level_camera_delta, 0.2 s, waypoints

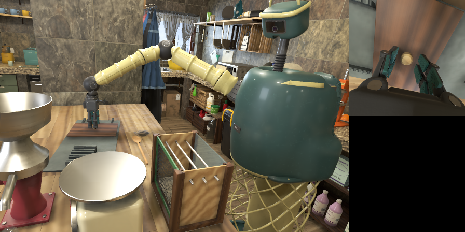R -435 497 1161, 0 100 0, 16 0 -99, 52. Base. Camera 557, 3 34 94, 100 -8 0

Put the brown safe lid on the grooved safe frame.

R500516500500500500500
